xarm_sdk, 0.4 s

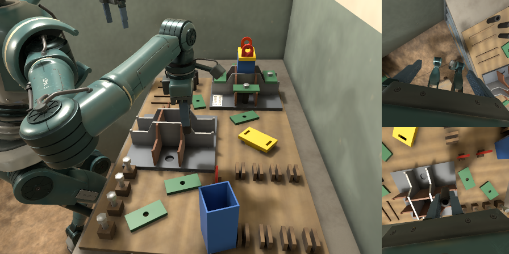R 244 -463 162, 1 -2 -100, -72 -70 0, 22. L 404 102 267, 0 0 -100, 0 -100 0, 110. Base. Camera -110 -890 549, 52 61 -60, 73 -68 -5
right.set_servo_cartesian([244.4, -463.3, 162.4, 179.8, -1.1, -45.9])
right.set_gripper_position(169)
left.set_servo_cartesian([404.0, 101.9, 266.5, 180.0, 0.0, 0.1])
left.set_gripper_position(850)
base.move(0.0, 0.0, 0.0)

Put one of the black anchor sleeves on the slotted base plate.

right.set_servo_cartesian([201.9, -426.9, 113.7, 179.8, -0.1, -39.4])
right.set_gripper_position(2)
left.set_servo_cartesian([403.9, 102.0, 266.3, 180.0, 0.0, 0.1])
